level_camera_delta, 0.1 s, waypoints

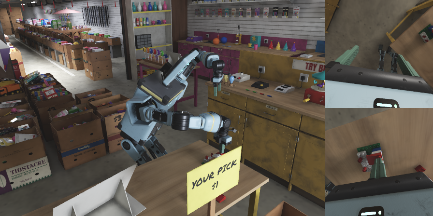R 344 881 1376, 0 100 -1, 55 0 -83, 0. L 389 621 1788, 1 100 0, -42 0 -91, 110. Base. Camera 984, -2 38 92, 100 4 0

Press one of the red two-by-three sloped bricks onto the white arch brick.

R500510500501499500500 L500499500500500501500 B500500500
